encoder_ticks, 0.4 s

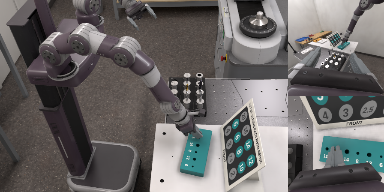R joints 10 64 22 65 95 11 67, 630 -247 57, 51 11 -86, 19 -98 -1, 4. L joints 58 19 46 116 -108 -82 160, 330 223 312, 63 -77 -14, -76 -56 -33, 94. Torso joints 924. Camera 646 -1105 1124, -19 69 -70, 98 19 -8
2164,2780,2304,2786,3130,2175,2810,4,2706,2260,2576,3363,814,1114,3868,94,924

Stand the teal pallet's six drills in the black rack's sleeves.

2163,2757,2286,2823,3112,2174,2829,1,2707,2260,2576,3363,813,1114,3868,94,924
